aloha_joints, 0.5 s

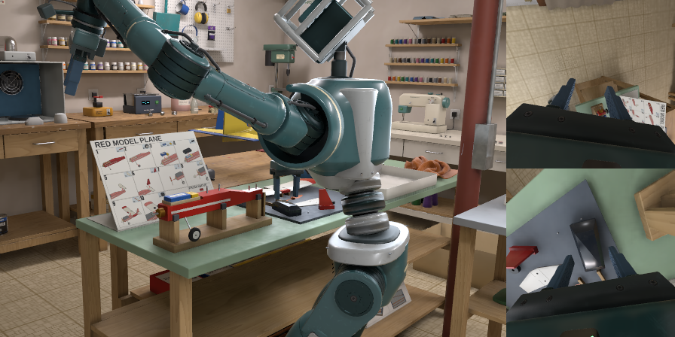R joints 66 92 -88 122 -101 71 -111, 307 -404 72, -1 0 -100, 60 80 -1, 65. L joints 135 61 -102 83 -83 102 -113, 485 413 465, 35 6 -93, 69 -70 21, 56. Torso joints 392. Base. Camera -328 1275 517, 41 -89 -19, -91 -42 2
[2.364, 1.059, -1.784, 1.441, -1.445, 1.789, -1.978, 0.51, 1.145, 1.597, -1.534, 2.131, -1.769, 1.248, -1.933, 0.59, 0.392, 0.000, 0.000, 0.000]

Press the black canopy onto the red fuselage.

[2.364, 1.059, -1.784, 1.441, -1.445, 1.789, -1.978, 0.51, 1.072, 1.549, -1.584, 2.080, -1.859, 1.148, -1.901, 0.59, 0.392, 0.000, 0.000, 0.000]
